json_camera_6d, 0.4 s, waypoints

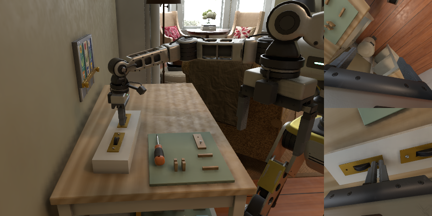R -152 50 948, 0 92 39, -5 39 -92, 7. L 205 52 480, 0 92 39, 59 31 -74, 110. Base. Camera 483, 0 -92 -39
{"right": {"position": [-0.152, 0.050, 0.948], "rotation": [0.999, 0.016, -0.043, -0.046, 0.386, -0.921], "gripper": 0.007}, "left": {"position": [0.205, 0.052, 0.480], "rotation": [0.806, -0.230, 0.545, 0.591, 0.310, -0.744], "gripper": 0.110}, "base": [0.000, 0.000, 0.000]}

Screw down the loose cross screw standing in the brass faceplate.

{"right": {"position": [-0.152, 0.050, 0.948], "rotation": [0.579, 0.311, -0.754, -0.815, 0.220, -0.536], "gripper": 0.000}, "left": {"position": [0.205, 0.052, 0.480], "rotation": [0.806, -0.230, 0.545, 0.591, 0.310, -0.744], "gripper": 0.110}, "base": [0.000, 0.000, 0.000]}
